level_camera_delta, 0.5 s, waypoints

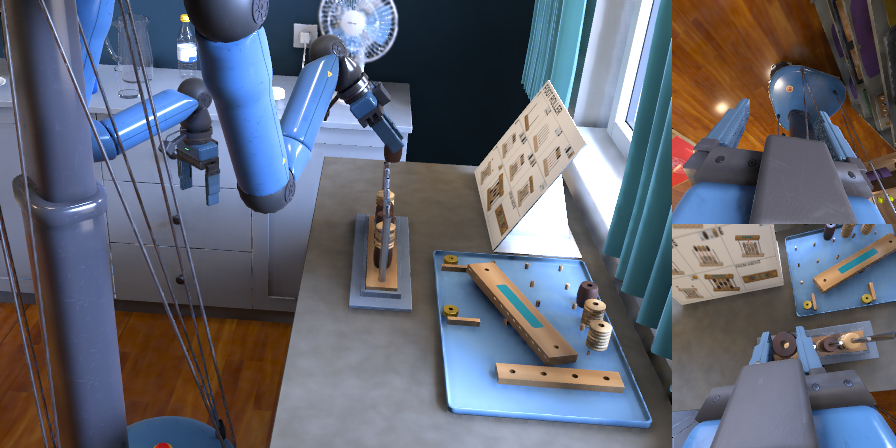R 147 589 1479, 64 76 -3, -5 0 -100, 34. L -273 767 1576, 0 100 0, 68 0 -73, 94. Base. Camera 832, 2 47 88, 100 -4 0

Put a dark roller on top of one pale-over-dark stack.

R493504503500501500466 L500500500 B500500500
